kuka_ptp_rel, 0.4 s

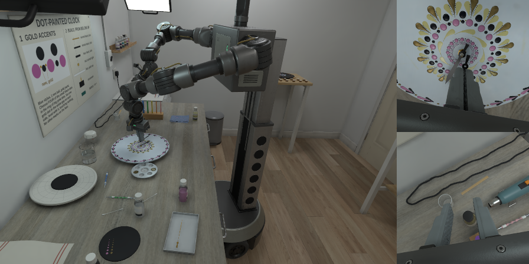R joints 96 47 -125 108 -58 -50 -2, 591 -427 962, 61 -35 -71, -50 -87 0, 30. L joints 73 -5 -105 47 -66 8 16, 546 0 811, -13 -17 -98, 79 -61 0, 2. Torso joints 812. Base. Camera 534 1137 1436, -23 -86 -46, -97 23 5

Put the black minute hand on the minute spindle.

R: PTP_REL {A1 -0.01, A2 0.12, A3 -0.03, A4 0.01, A5 0.19, A6 -0.01, A7 -0.19}
L: PTP_REL {A1 -0.76, A2 0.82, A3 -0.24, A4 0.26, A5 0.68, A6 -0.40, A7 -0.56}
L: GRIP(0.0)
